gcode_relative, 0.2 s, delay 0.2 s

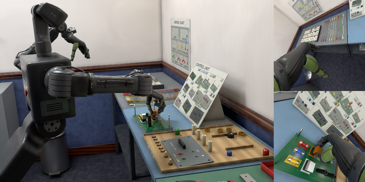R 560 55 61, -1 -1 -100, 98 -18 -1, 22, tips 15 27 124, 24 64 125, 7 65 125, -10 42 56, -22 42 51. L 300 501 321, -1 0 -100, -94 -35 1, 96, tips 15 12 123, 21 -106 124, 4 -106 125, -13 -107 122, -28 -104 102. Base. Camera -176 -1339 579, 40 88 -25, 90 -42 -5

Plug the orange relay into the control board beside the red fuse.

T1 G91 G1 X0.2 Y0.1 Z-1.1 A0.0 B0.0 C0.0 S7.7
